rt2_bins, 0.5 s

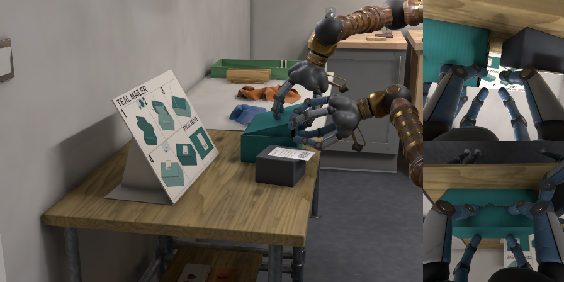R 719 -190 119, 37 0 -93, 67 70 26, 92, tips 0 -56 178, 56 1 178, 2 56 178, -56 -1 179. L 689 -47 121, 94 0 -34, -27 60 -75, 40, tips 0 30 179, 36 5 179, 0 -30 178, -30 0 178. Base. Camera 557 1636 600, 21 -93 -29, -98 -22 -2

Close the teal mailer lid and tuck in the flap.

0 121 129 113 128 162 129 138 128 127 129 128 128 129 127 128 128 129 128 128 107 140 148 200 138 84 200 128 128 128 111 120 126 128 128 128 128 128 128 128 128 128
